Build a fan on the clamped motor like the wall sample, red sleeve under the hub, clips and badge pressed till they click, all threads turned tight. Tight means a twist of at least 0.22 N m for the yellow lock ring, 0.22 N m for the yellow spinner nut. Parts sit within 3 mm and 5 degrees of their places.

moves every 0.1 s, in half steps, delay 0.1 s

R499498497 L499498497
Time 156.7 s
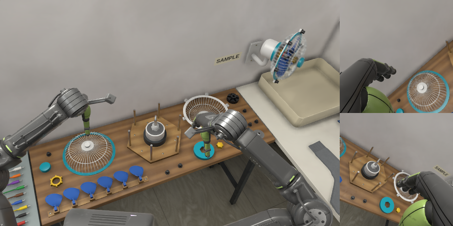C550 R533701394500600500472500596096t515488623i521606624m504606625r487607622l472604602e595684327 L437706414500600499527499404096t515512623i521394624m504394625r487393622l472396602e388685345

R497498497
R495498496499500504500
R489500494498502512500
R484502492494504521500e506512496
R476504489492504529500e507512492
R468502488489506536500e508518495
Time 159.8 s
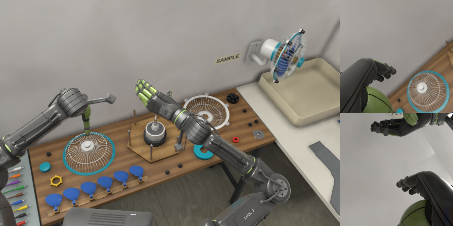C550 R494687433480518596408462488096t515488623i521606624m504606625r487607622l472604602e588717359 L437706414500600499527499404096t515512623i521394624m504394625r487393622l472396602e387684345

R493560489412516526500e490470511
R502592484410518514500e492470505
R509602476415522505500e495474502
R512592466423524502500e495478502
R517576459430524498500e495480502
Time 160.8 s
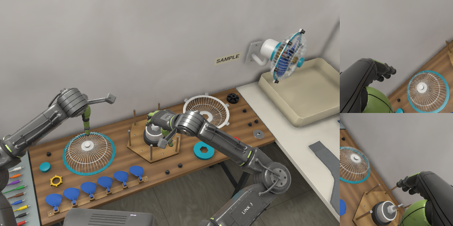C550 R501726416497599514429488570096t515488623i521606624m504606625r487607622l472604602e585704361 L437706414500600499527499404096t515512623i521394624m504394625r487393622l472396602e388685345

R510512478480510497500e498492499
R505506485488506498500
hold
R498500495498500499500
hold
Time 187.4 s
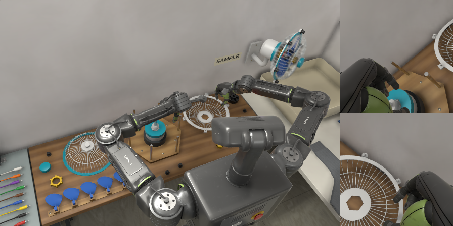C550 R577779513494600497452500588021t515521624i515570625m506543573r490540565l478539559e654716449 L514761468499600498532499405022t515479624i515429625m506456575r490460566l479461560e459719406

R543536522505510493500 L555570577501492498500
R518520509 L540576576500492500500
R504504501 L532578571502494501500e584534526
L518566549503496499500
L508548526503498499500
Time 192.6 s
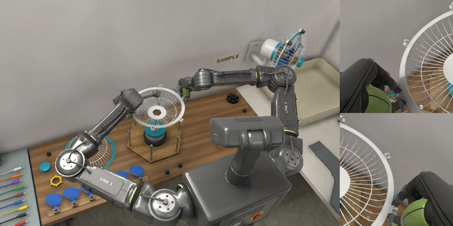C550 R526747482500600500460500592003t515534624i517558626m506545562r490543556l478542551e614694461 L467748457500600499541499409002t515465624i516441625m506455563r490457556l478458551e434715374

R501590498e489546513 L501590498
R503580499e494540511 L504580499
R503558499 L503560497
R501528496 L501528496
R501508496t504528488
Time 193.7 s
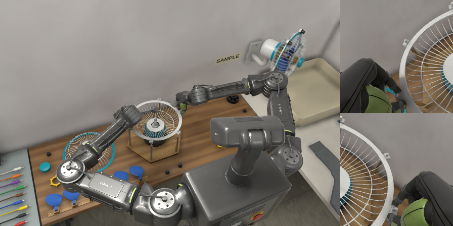C550 R525767482500600500460500592003t516534624i517558626m506545562r490543556l478542551e611704463 L467768456500600499541499409002t515465624i516441625m506455563r490457556l478458551e432725371

L504498499
hold
Lt504474489
L503496499
R500498500501498503500 L503496497502498501500
R499500502503496503500 L504498495505496504500
R499504502505496504500 L504502495505496504500
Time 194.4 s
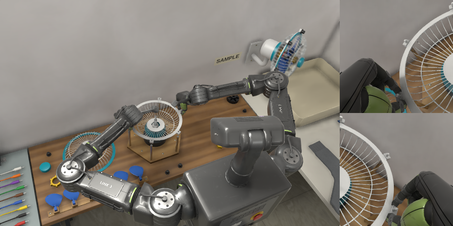C550 R525767483499600500459499591003t516534624i517558626m506545562r490543556l478542551e612704463 L467768456500600499541500409002t515465624i516441625m506455563r490457556l478458551e433725371

R500508500 L503504497
R500508500 L503506499
R500506500 L503508499
R501506498 L503508499
R501508498 L503506499
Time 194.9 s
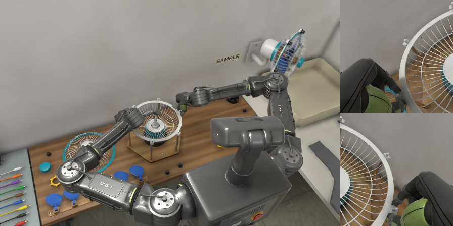C550 R525769484498600502458497591003t516534624i517558626m506545562r490543556l478542551e612706464 L467770456498600501543502410002t515465624i516441625m506455563r490457556l478458551e433726371

R501508498 L501506498
R501506498 L501508498
R501506496 L503508499
R501508498 L503506499
R501506498 L503504499
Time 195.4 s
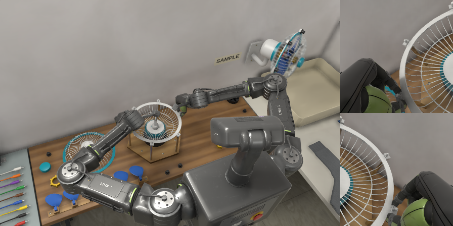C550 R525772483498600502458497591003t516534624i517558626m506545562r490543556l478542551e612707464 L467773456498600501543502410002t515465624i516441625m506455563r490457556l478458551e433727371

hold
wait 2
Rt502515496i502486495 Lt502486495i502514495
R501496498t500499500i500499500 L503496499t500501500i500501500
Rt500498500i500502500 Lt500502500i500498500
Rt500496500i499504500 L503496499t500504500i500496500
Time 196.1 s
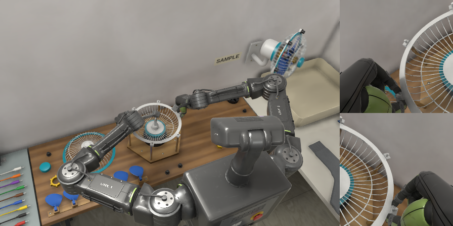C550 R525773483498600502458497591004t516533625i517559626m506545562r490543556l478542551e612708464 L467774456498600501543502410003t515466624i516440625m506455563r490457556l478458551e433728371

R503496499t500491499i499510499m500500502r500499502l500499501 Lt500509500i500491500m500500502r500501502l500501501
R503492499t500490500i499511499m500497504r501497503l501497503 L501492498t500509500i499491500m500503504r500504504l501503503
R503482499t500495500i499507500m500500506r500498506l500499504 L501482498t500506500i499495500m500500505r500501505l500501504e499486502
R503472499m500500506r500499504l501499503 L501472498m500500506r500501503l500501503
R503466499i500499500m500500506r500500503l501500506 L501466498m500500506r500499505l501501506
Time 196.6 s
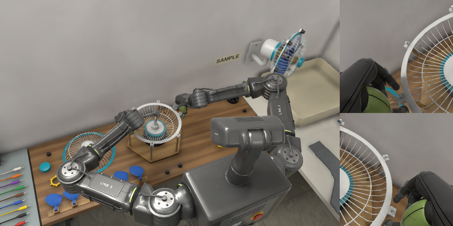C550 R525770483497600502458497591019t515523624i515571625m506544567r490540560l478540554e612707464 L467771456498600502543502410018t515476624i515430625m506456567r490459560l478460554e433726371

R503470499m500500505r500500502 L501468498m500500502
R501480498i500499500m500499504r500500502 L501480498m500500502
Rm500500502r500500502 L503492499m500500502r500500502
Rm500500502r500500502 Lm500501503
R503498499r500500502 Lm500500502r500501501
Rr500500502 Lm500500502r500501501
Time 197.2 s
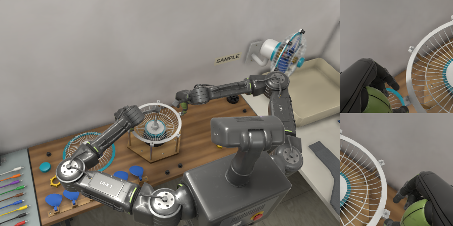C550 R525765483497600502458497591018t515524624i515570626m506543573r490540564l479540559e613704463 L467767456498600501543502410018t515476624i515430625m507457572r490459565l479461559e432724371

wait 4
Lt500501501i500498501
Lt500508502i501490502m499499512
Lt500521502i503478502m498489532
Lt500530499i506470499m497463547
Lt500528497i505476497m500445538
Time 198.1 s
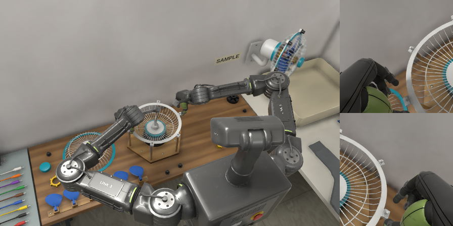C550 R525765483498600502458497591018t515524624i515570626m506543574r490540566l479540559e613704463 L467767456498600501543502410040t515489626i517414628m505453596r490460566l479461559e432724371

Li506485496m502454520
Li504494498m502470503
Lm501485500
hold
hold
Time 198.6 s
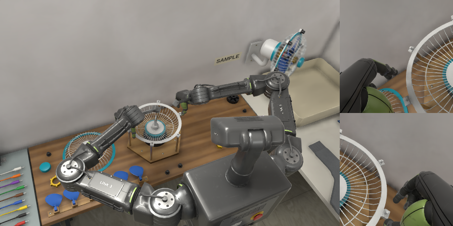C550 R525765483498600502458497591018t515524624i515570626m506543574r490540566l479540559e613704463 L467767456498600501543502410096t515512623i523398625m506397625r490460566l479461559e432724371

R522492497500494500500e523490496 L483502488500494500500t500492501i500502500m500505500
R548484496499486497500 L463508474500486500500t500484501i500510500m500512499
R580484497499478497500 L437516456500476500500
R604490500498474499500 L420522445500470500500t500489500m500511500
R616496502498472499500 L411526440500466500500i500505499m500506500
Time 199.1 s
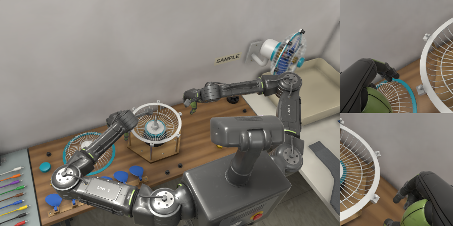C550 R537763483499600502447498585018t515524624i515570626m506543574r490540566l479540559e624703461 L457770449498600501554502416075t515497624i523408626m506405625r490460566l479461559e430724365

R614498503497472497500 L407528441498464499500i500503499m500505500e486500433
R590502503497476497500 L407530441498462499500i500499500m501500500e489496436
R561504503498484499500 L405530440500462500500t500493500i500501500m500503500r500500499
R529502502500492500500 L405532440500460500500t500501500i500502500r499500500
R509500499 L405530440498460499500t500501500r500500501
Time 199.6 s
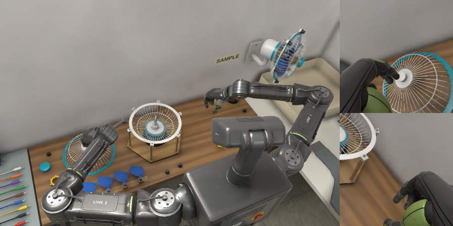C550 R561764484499600500431499573018t515524624i515570626m506543574r490540566l479540559e652708450 L432778433498600500580501439065t515491624i523410625m506411625r490460566l479461559e427725346

L407530441498460499500r500500501
L409532441500458500500
L410532442500458500500
L412536443500458500500
L416542444500458500500
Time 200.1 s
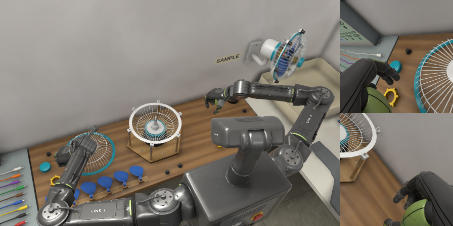C550 R561764484499600500431499572018t515524624i515570626m506543574r490540566l479540559e653708449 L407787417500600499597500474066t515493624i523413625m506412625r490460566l479461559e427726335

L425548447500460500500e501504498
L448546462500472500500e500506506
L471540479500484500500e500504506
L491522490e500506506
L499504497
